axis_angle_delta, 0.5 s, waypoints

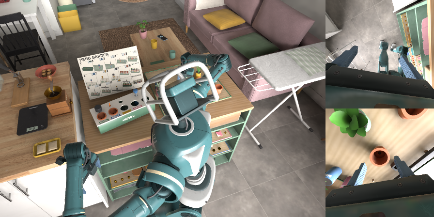R 166 -659 92, -1 1 -100, -100 0 1, 73. L 340 250 295, 0 0 -100, 0 -100 0, 110. Base. Camera -82 537 1174, 22 -63 -75, -95 -31 -2

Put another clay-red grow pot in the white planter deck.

right position: 0.0 -0.1 -3.1; rotation: -0.75 -0.48 -0.45 1.0
left position: 0.0 0.0 0.0
